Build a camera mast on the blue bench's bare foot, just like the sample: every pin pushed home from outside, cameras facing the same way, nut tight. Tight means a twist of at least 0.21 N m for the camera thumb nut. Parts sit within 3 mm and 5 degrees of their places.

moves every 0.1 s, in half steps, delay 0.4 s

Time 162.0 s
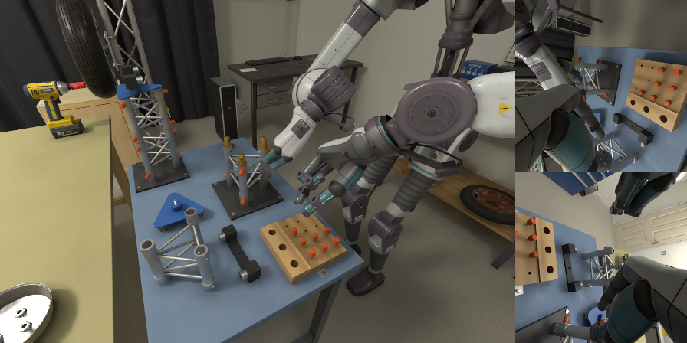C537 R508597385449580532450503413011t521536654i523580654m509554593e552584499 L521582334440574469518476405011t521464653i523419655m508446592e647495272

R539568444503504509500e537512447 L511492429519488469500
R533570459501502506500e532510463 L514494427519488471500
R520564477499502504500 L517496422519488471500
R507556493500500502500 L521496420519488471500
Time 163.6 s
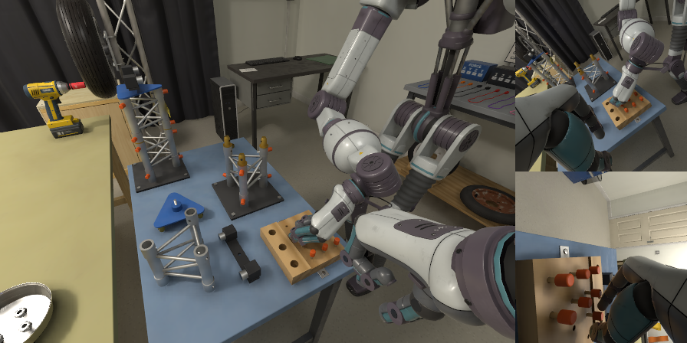C537 R525631358442571539444500417011t521536654i523580654m509554593e567591473 L534577288500600500534500406011t521464653i523419655m508446592e645492272

Rt500506500i501493500
Rt500505500i501494500
Rt500505500i501495500
Rt500502499i500497499
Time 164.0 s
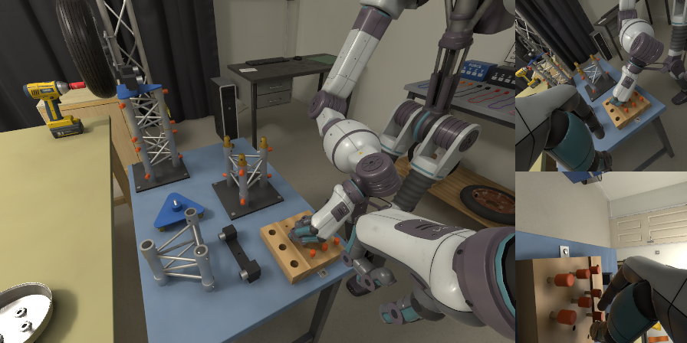C537 R525631358442571539444500417008t522538654i523579655m509554593e567591473 L534577288499600500534501406011t521464653i523419655m508446592e645492272

Rt501506498i501494498m500500498
Rt501509497i501491497m500499496
Rt501510497i502490497
R500490500t501510497i502490497m500500496
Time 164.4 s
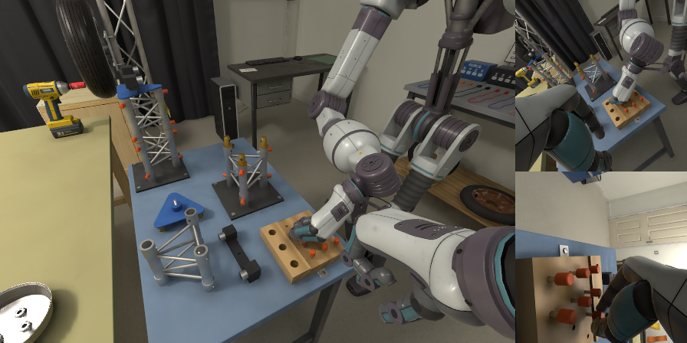C537 R524631358441571539444499417001t521543654i524574656m509554593e567591473 L534577288499600500534500406011t521464653i523419655m508446592e645492272

R500468500m500500496
R500448500500500498500m500500496e484492497
R500438502499500496500m500500496e482492499
R496430510495498491500e482494511 Le496492499
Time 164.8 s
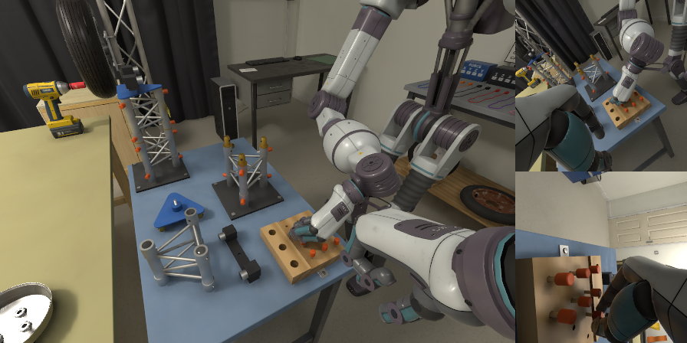C537 R524631358441571539444499417000t522544653i524573655m509553589e567591473 L534577288499600500534500406011t521464653i523419655m508446592e645492272

R492418525488496484500m500500496e478494533
R487406541483494481500e474492550 L498498502
R483406556481492479500m500501497
R479412570481490477500
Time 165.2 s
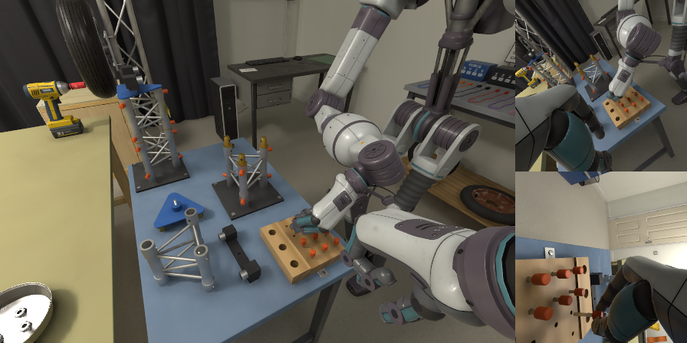C537 R525621358442572538445499417000t522544653i525573655m509554585e565590473 L534577288499600500534500406011t521464653i523419655m508446592e645492272

R475418577479492476500
R473428583479492476500i501489497m500501498
R468436588479492476500e479480604
R461442591477492476500e482474615
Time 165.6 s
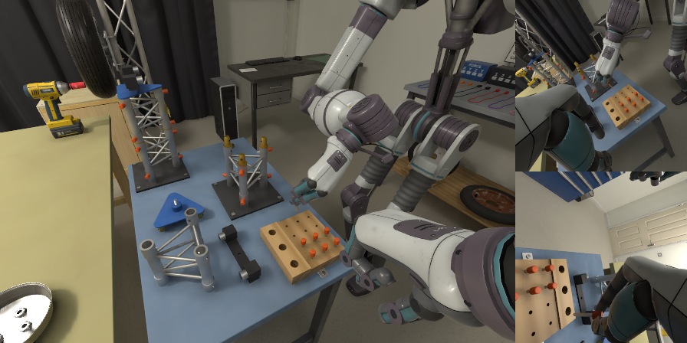C537 R523602366451583526449497414000t522544653i525573655m509554581e560589484 L534578288499600500534500406011t521464653i523419655m508446592e645491272

R455450594476492476500e491470622
R450462597474490475500e499464630
R444472598472490475500e505458634
R436480595472492475500e512452629
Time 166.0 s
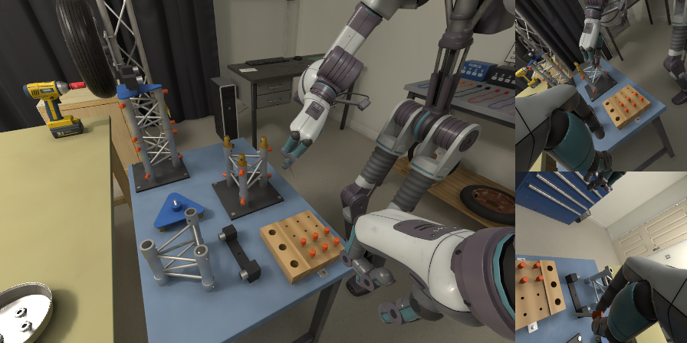C537 R518586383464593509455491411000t521544653i524573655m509555579e556586504 L534578288499600500534501406011t521464653i523419655m508446592e645491272

R428490594472492475500
R423500589469494477500
R419514586470494475500
R414524579472494475500e515468557
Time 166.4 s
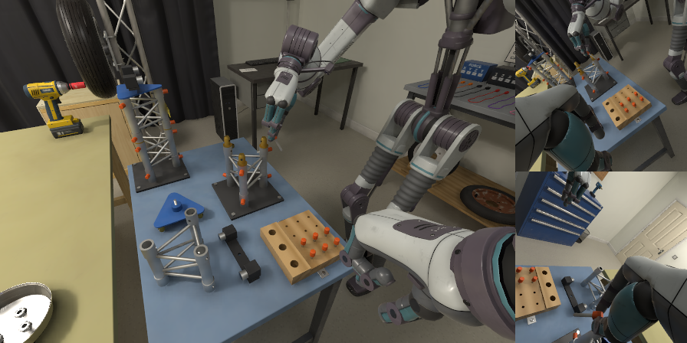C537 R509577402482598488459482411000t521544653i524573655m509556578e555578532 L534578288499600500534500406011t521464653i523419655m508446592e645491272

R407530572471496477500e514488527
R408540566471498477500e508506501
R408546558473498479500e500520476
R409554548475498480500
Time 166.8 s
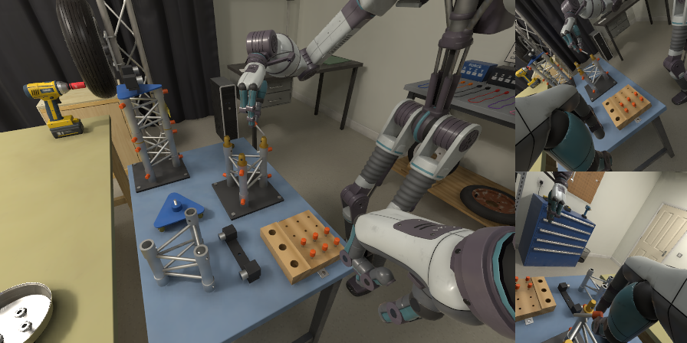C537 R492577422503594465460469414000t521544653i524573655m509556578e559565557 L534578289499600500534500406011t521464653i523419655m508446592e645491272

R410560540475498478500
R414568531477498478500
R422574518477498478500
R441568501479498480500
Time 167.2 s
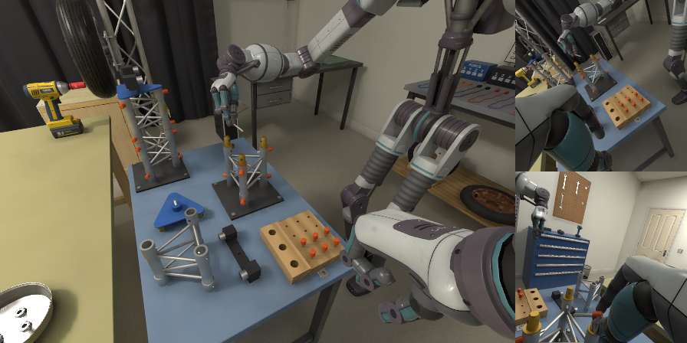C537 R472585435519582446456458420000t521544653i524573655m509556578e559569552 L534578289499600500534500406011t521464653i523419655m508446592e645491272

R480550483482500483500
R513530472490500488500
R528514474
R525502482t503509498
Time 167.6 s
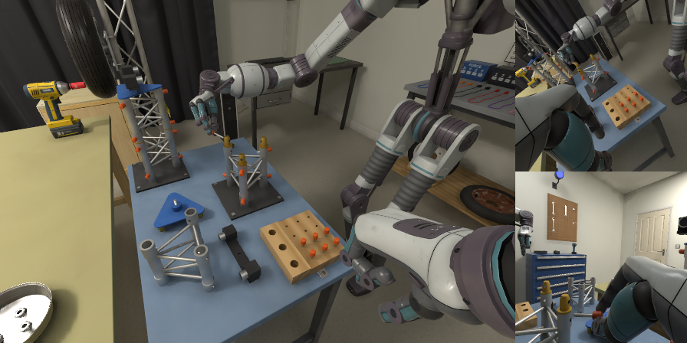C537 R455598441532566432450451428000t521544653i524573655m509556578e551574534 L534577288499600500534500406011t521464653i523419655m508446592e645491272

R513500492
hold
hold
hold
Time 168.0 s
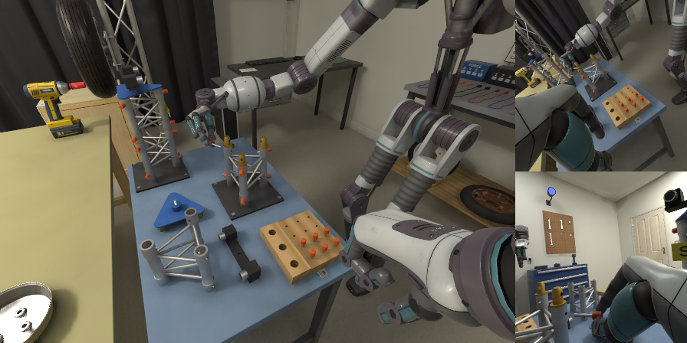C537 R456603436537559428447449432000t521544653i524573655m509556578e552577530 L534578288500600500534500406011t521464653i523419655m508446592e645491272

R502500500
R504500501
R504500499
R503500496
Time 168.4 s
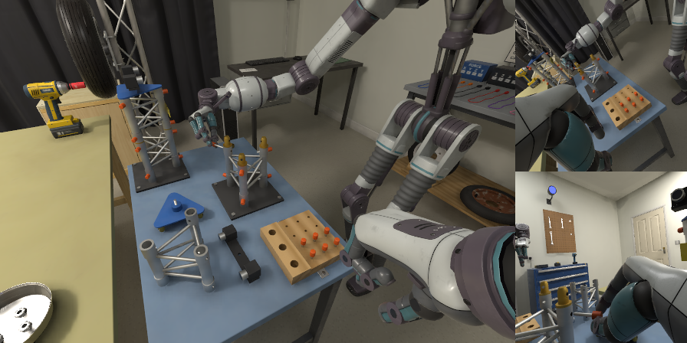C537 R458603435537559428447450431000t522544654i524573655m509556578e554577531 L534578288499600500534500406011t521464653i523419655m508446592e645491272

R503502494
R503502494
R503500496
R504498499
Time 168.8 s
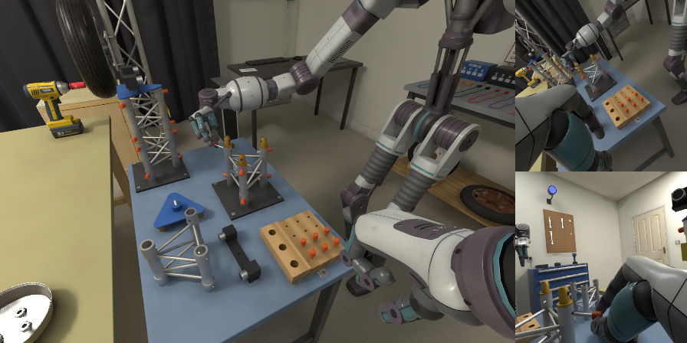C537 R459603435537559428447450431000t522544654i524573655m509556578e554578531 L534577288499600500534500406011t521464653i523419655m508446592e645491272

R504500499
hold
hold
hold
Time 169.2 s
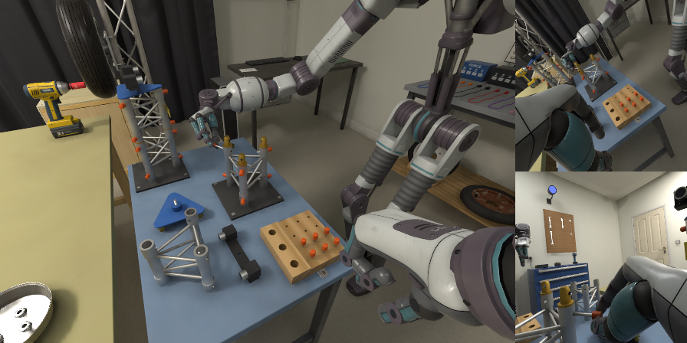C537 R459603434537559428447450431000t522544654i524573655m509556578e554578531 L534578288499600500534500406011t521464653i523419655m508446592e645491272

R511500494
R523500485
R529500480
R529498480
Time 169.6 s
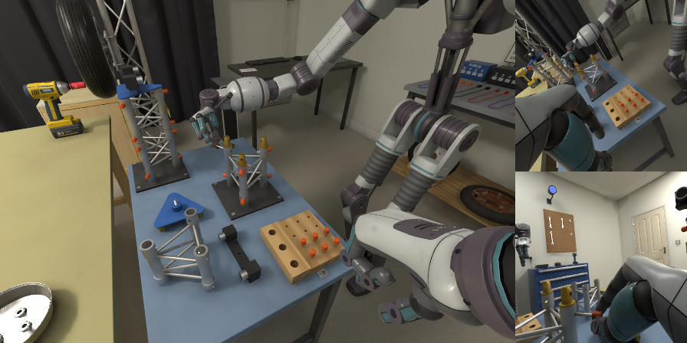C537 R460603433537559428447450431000t522544654i524573655m509556578e555578531 L534578288499600500534500406011t521464653i523419655m508446592e645491272

R523498483
R516500488498500498500
R507500495
R502500498
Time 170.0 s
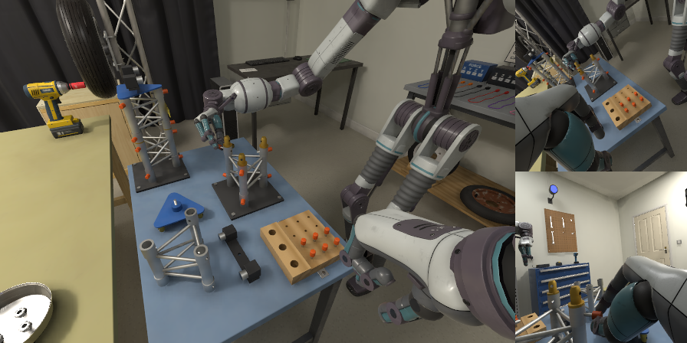C537 R464603430537559428447450431000t522544654i524573655m509556578e558580531 L534578288499600500534500406011t521464653i523419655m508446592e645491272

hold
hold
hold
hold
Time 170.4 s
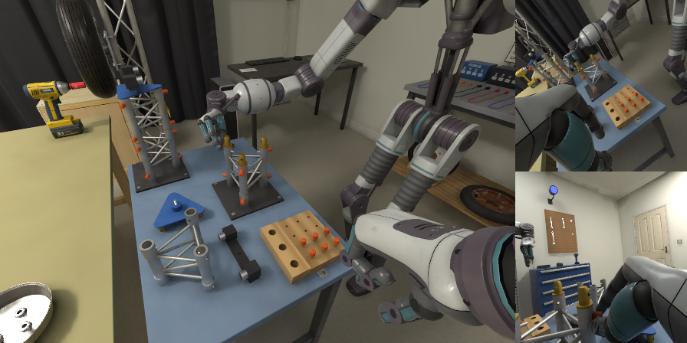C537 R467603428537559428447450432000t522544654i524573655m509556578e560581532 L534578288499600500534500406011t521464653i523419655m508446592e645491272

hold
hold
hold
hold
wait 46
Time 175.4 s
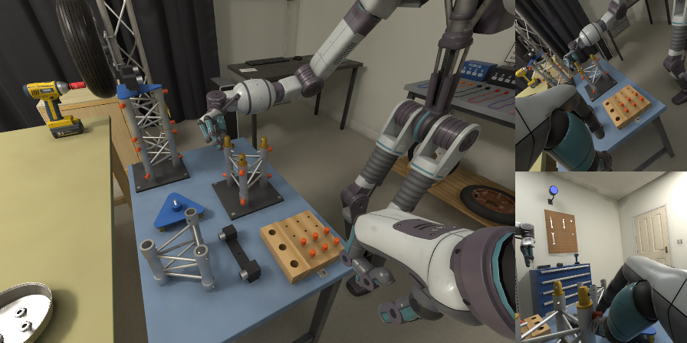C537 R467603428537558428447450432000t522544654i524573655m509556578e560581532 L534578288499600500534500406011t521464653i523419655m508446592e645491272

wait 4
Lt500506501i500491502m500499506
Lt500522503i502476503m499495527
Lt500534501i506463501m498468552
Lt500542497i507465498m499439554
Lt501531496i507474496m500430534
Li506486497m503459510
Lm502478500
hold
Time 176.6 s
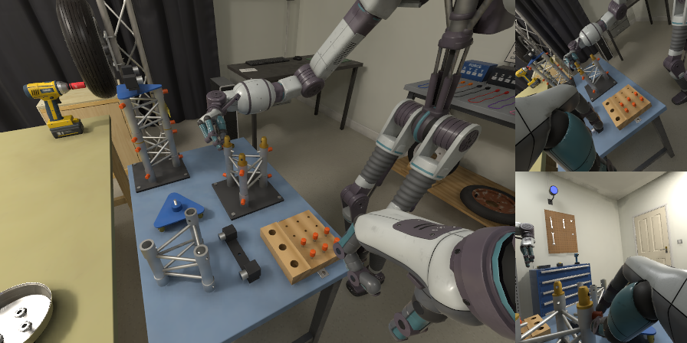C537 R467603428537558428447450432000t522544654i524573655m509556578e560581532 L534578288499600500534500406058t521489656i527390658m506431634e645491272

hold
hold
hold
hold
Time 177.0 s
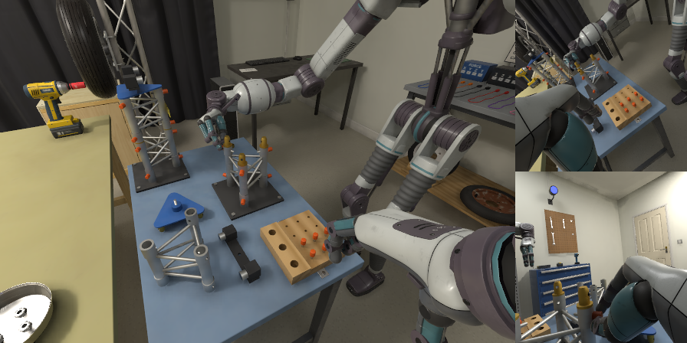C537 R467603428537558428447450432000t522544654i524573655m509556578e560581532 L534578288499600500534500406119t522513652i534372654m509373655e645491272

hold
Rt501506498i501494498 L499502508498498502500t499493502i500503501m500503500
Rt500501500i500499500 L497504518493494505500t499489502i500506501m500506500
Rt500499500i500501500 L492506525491490509500t500487501i500509500m500509500
L485506532491490509500t500489500i500509500m500511500
Rt501499500i500501500 L472510538491488509500t500492499i500509499m500511500
L459514542491486509500t500491500i500509500m500511500
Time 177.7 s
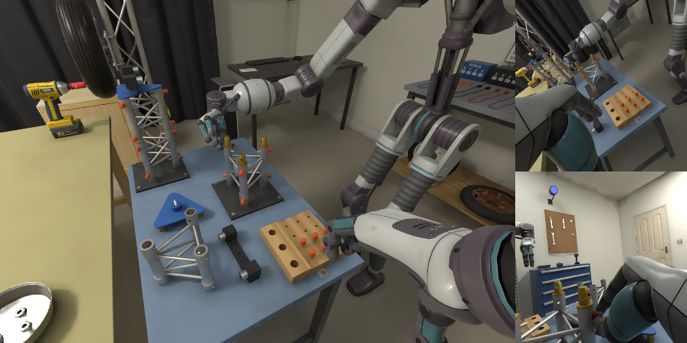C537 R467603428537558428447450432000t522543653i524573655m509556578e560581532 L534578290499600499535500406118t521511653i534373655m509371655e646491272

Rt501496500i500504500 L453516541491486507500t500490500i500510500m500511500
Rt500493499i499507499m500500502 L451516539493486505500t500489500i500510500m500511500
Ri499506499m500499509 L450514536495486505500t500490500i500511500m500511500e459500504
R495500503t499497500i499503500m500499507 L450514534497488504500t500491500i500511500m500511500e455498505
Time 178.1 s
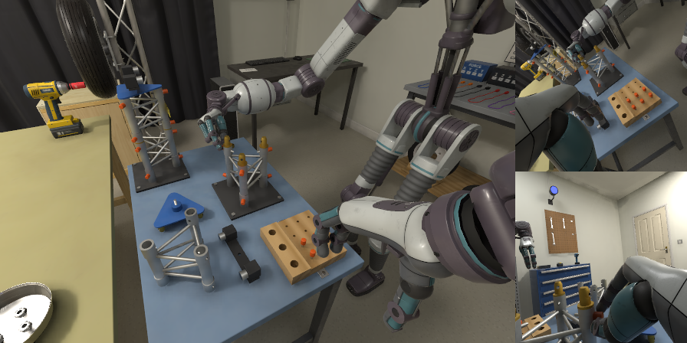C537 R468603428537558428447450432002t521542654i524575656m509556578e560581532 L530579295494599492543495410094t521498653i534384655m509383655e647491272

R479500515m500497506 L446512532497488504500t500491500i500511500m500511500
R461498530502500502500m500500506 L446516532498488502500t500492500i500505500m500506500
R463482553504504511500m500500506e485480530 L444514532500488500500t500498500i500505500m500505500
R476462573507508519500m500502505 L445512530502490500500t500498500i500504500m500504500
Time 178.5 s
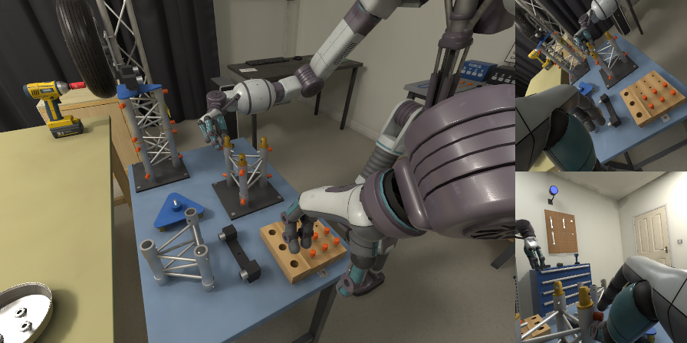C537 R467603428537558428447450432011t522536653i523580655m509555581e560581532 L519583304492599486552492415069t521486653i534397655m509396655e639492272

R497448585508508526500m500501503 L447510530502490500500t500501500i500502500m500501500
R514442589508508528500 L447508530504488501500t500495499i500503499m500502499
R520444592510508528500 L445510526504488501500t500498500i500501500m500501500e445504515
R515450594510508526500 L444512523504490501500t500498500i500502500e445504517
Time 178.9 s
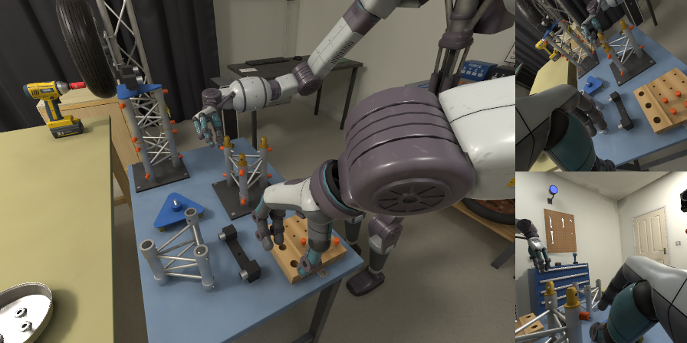C537 R461602434535561428448449432011t521536654i523581655m509554590e557578534 L507586311493598484560492420050t521477653i534406655m509406655e628493274

R509454595512510526500 L442512523504492499500t500496500i500503500m500503500e444508519
R505460598514510529500 L441514525506490499500t500499500i500499500m501500500e446514522
R500466599514510529500 L441514525506490499500e448516524
R497468597514512529500 L442510521506490499500t500502500i500498500e449514526
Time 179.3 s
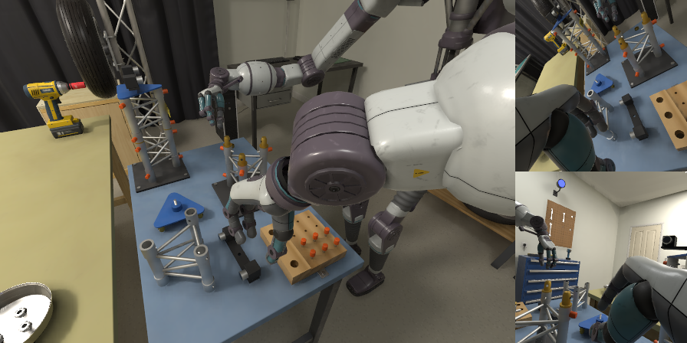C537 R462589457514572432455443431011t521536654i523581655m509555593e569572556 L494588318495599487567494426044t521474653i534410655m509409654e612495278

R494478586514510527500 L444512519508490499500e451518527
R492482574511508520500 L446516520508492499500e453520527
R493486556508506513500 L451520516506492499500
R496490536505504507500 L457520513506492499500
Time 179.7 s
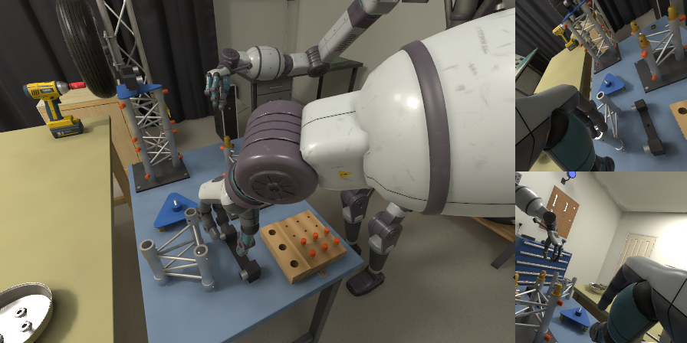C537 R462581478492579440462441428011t521536654i523581655m509555593e580565570 L481591323498600491572496431043t521473653i534410655m509410654e600498284

R499496518 L470522507506494501500
L485526504504496501500
R500500498500500500500 L494524499
L498518500
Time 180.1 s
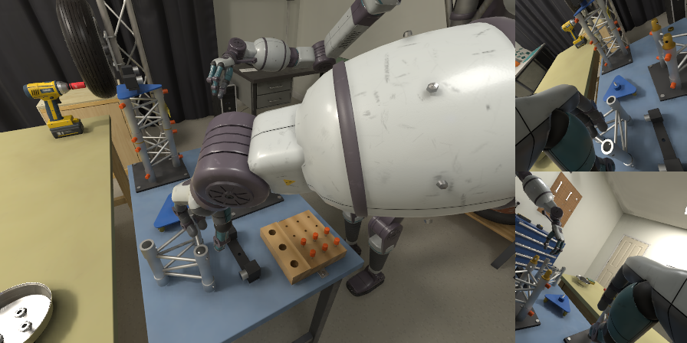C537 R460578492478581446465442426011t521536654i523581655m509555593e584563574 L471594327500600497576498435044t521474653i534410655m509409654e592501288

hold
hold
L500498500
hold
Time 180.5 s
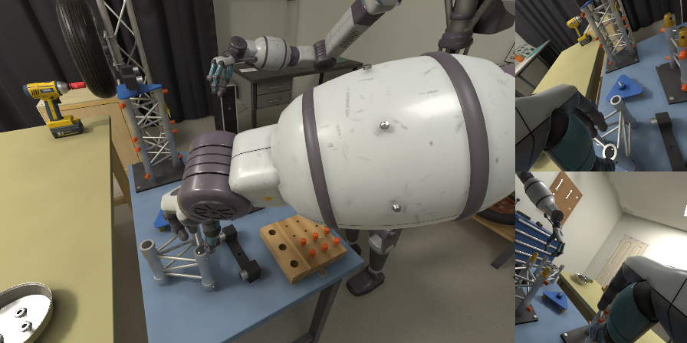C537 R460577494476581447466442426011t521536654i523581655m509555593e585563574 L466600328500600500578500438044t521474653i534410655m509409654e589507292

hold
R500500500
L500506500
L500516500502500500500
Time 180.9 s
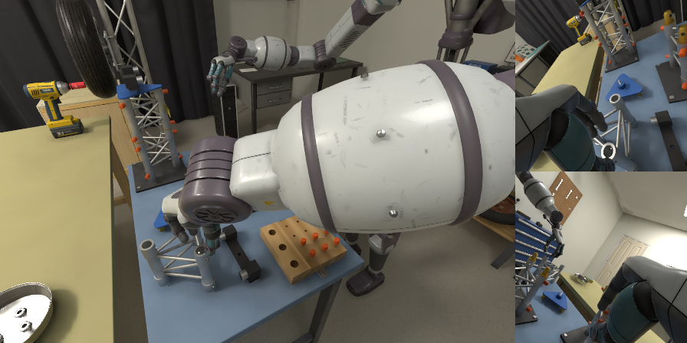C537 R460577494476581447466442426011t521536654i523581655m509555593e585563575 L466601328500600500578500438044t521474653i534410655m509409654e589507292

L500528500
L498538498e495518507
L500540498500498502500e495518507
L500534498e499516506
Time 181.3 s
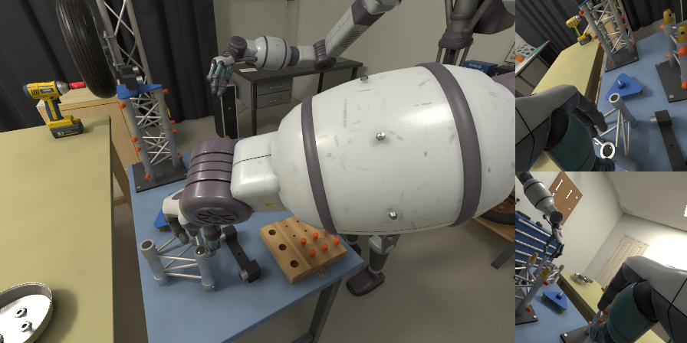C537 R460577494476581447466442426011t521536654i523581655m509555593e585563574 L467602328500600500578500438044t521474653i534410655m509409654e589507292

L498518498
hold
hold
L500498500
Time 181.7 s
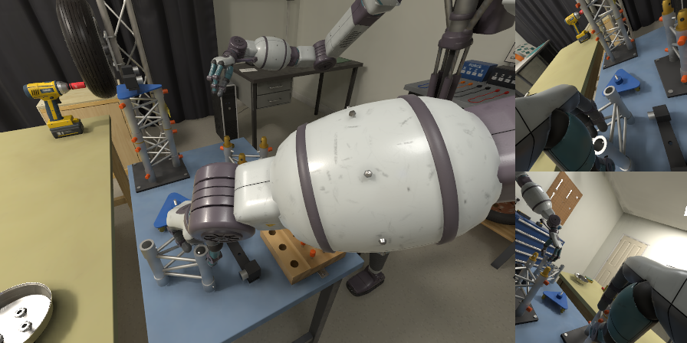C537 R460577494476581447466442426011t521536654i523581655m509555593e585563575 L466610328499600501579501438044t521474653i534410655m509409654e588512293

hold
hold
Lt500498500i500502500m500502500
L498500500500500498500t500495500i500505500m500505500
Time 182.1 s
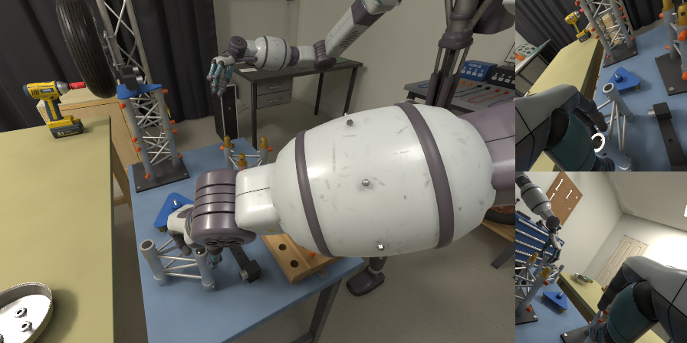C537 R460577494476581447466442426011t521536654i523581655m509555593e585563575 L466611328499600501579501438044t521474653i534410655m509409654e588513294

hold
L500500502t500495500i500505500m500505500
Lt500496500i500505500m500505500
Lt500496500i500505500m500505500
Lt500496500i500505500m500505500
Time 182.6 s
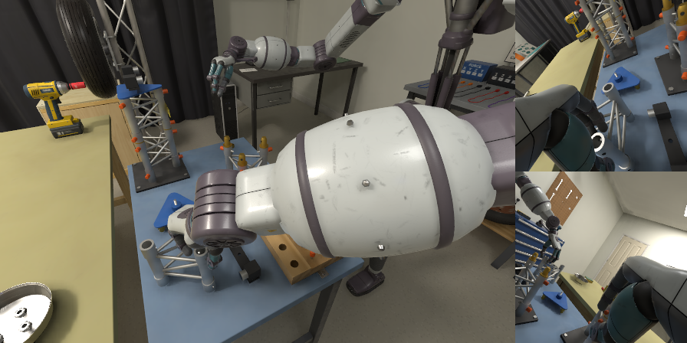C537 R460577494476581447466442426011t521536654i523581655m509555593e585563575 L466611328500600501579501438041t522473653i534412655m509411654e587513294

Lt500496500i500505500m500505500
Lt500501500i500505500m500505500
Li500505500m500505500
Lt500499500i500501500m500501500
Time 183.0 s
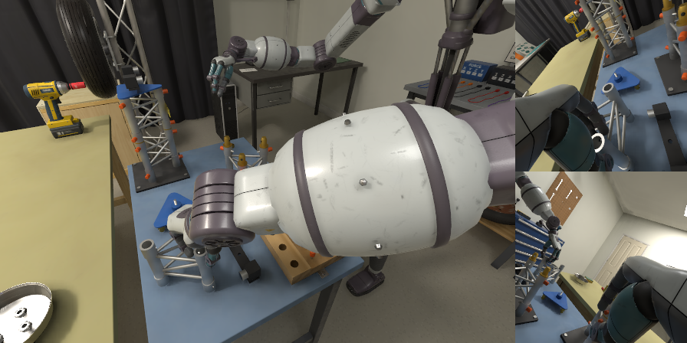C537 R460577494476581447466442426011t521536654i523581655m509555593e585563575 L466611328500600501579501438028t522467653i534419655m509418654e587513294

Lt501487497i499504498m499504498
Lt502476494i498508497m499508496
Lt503470490i498512495m499512494
Li498513496
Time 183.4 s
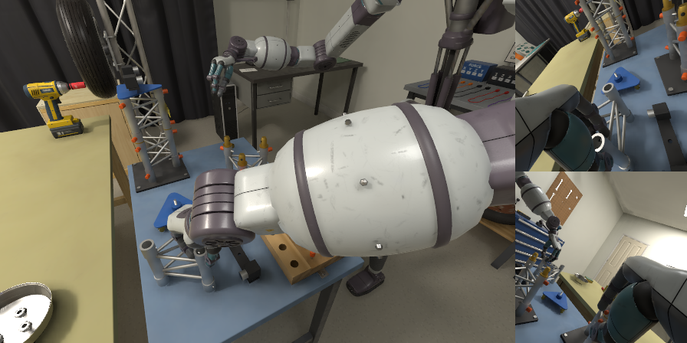C537 R460577494476581447466442426011t521536654i523581655m509555593e585563575 L466611328500600501579501438023t522467653i534424655m510423655e587513294

L498496500i498514496m499513495
L498476500
L500454502500502500500t503474491i498514495
L501434506504508503500
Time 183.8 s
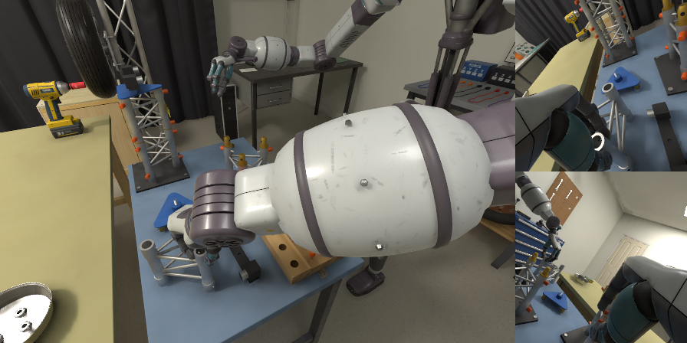C537 R460577494476581447466442426011t521536654i523581655m509555593e585563575 L467611328500600501579501438018t521463653i533424654m509424654e587513294

L500426512507512505500i497516494m499515493e512480488
L500424522511516506500e510484489
L498424536513520506500e505492495
L500432549515520505500e500496498
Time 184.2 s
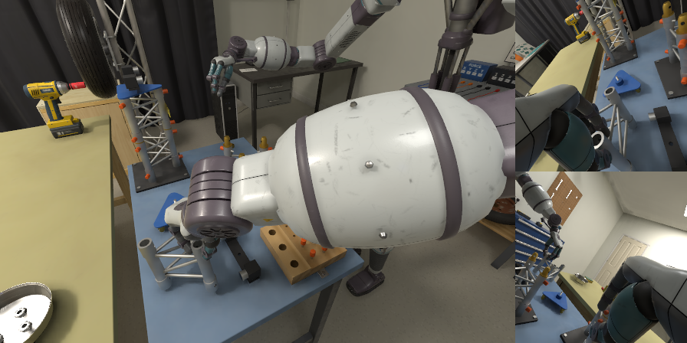C537 R459577494476581447466442426011t521536654i523581655m509555593e585563575 L466605328500600501578501437018t522461652i534423655m508422655e588510293

L502432553515520505500e496496501
L504436553514520504500e495498503
L507438556514522504500e491498503
L509440560514522502500t502476492e489498504
